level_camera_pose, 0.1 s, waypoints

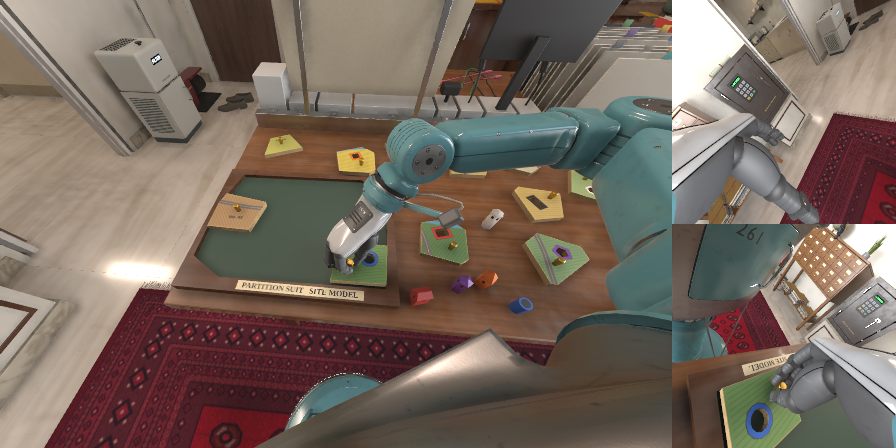R 28 379 182, 4 100 -2, -88 2 -47, 4, tips 15 37 124, 23 56 125, 6 56 125. L -484 126 -315, 0 100 0, 87 0 -49, 96, tips 15 12 123, 21 -106 124, 4 -106 125. Base. Head -22 54. Camera 435, 0 81 58, 100 0 0
R507595296504600498412502453004t500500500i500500500m500500500 L379532171500600500587500451096t500500500i500500500m500500500 B500500500 E500500

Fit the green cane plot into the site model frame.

R507597296504600498412502453000t501513495i499494498m499495497 L379531171500600500587500451096 E497497
